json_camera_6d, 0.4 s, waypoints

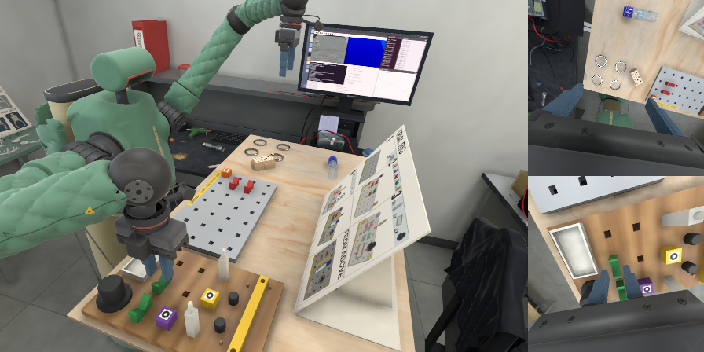R -196 178 533, -6 85 52, 94 22 -25, 26. L 75 -353 938, -7 85 52, -27 49 -83, 110. Base. Camera 1581, 6 -85 -52
{"right": {"position": [-0.196, 0.178, 0.533], "rotation": [0.322, -0.480, 0.816, 0.945, 0.217, -0.246], "gripper": 0.026}, "left": {"position": [0.075, -0.353, 0.938], "rotation": [0.961, 0.195, -0.198, -0.270, 0.487, -0.831], "gripper": 0.110}, "base": [0.000, 0.000, 0.000]}

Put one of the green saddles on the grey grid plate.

{"right": {"position": [-0.199, 0.202, 0.549], "rotation": [0.322, -0.470, 0.822, 0.944, 0.221, -0.243], "gripper": 0.026}, "left": {"position": [0.075, -0.353, 0.938], "rotation": [0.961, 0.195, -0.198, -0.270, 0.487, -0.830], "gripper": 0.110}, "base": [0.000, 0.000, 0.000]}
